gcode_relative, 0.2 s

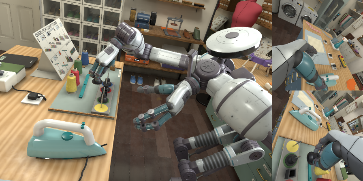R 790 61 1046, 30 -10 -95, 48 87 6, 18, tips 21 37 153, 34 76 154, 9 75 154. L 603 433 1163, 89 -13 -43, -3 -97 22, 119, tips 21 14 152, 30 -130 154, 6 -130 154. Base. Camera 684 951 1523, -9 -85 -51, -98 0 18

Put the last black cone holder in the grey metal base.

T1 G91 G1 X-19.9 Y39.4 Z10.9 A0.3 B0.3 C0.4 S3.1
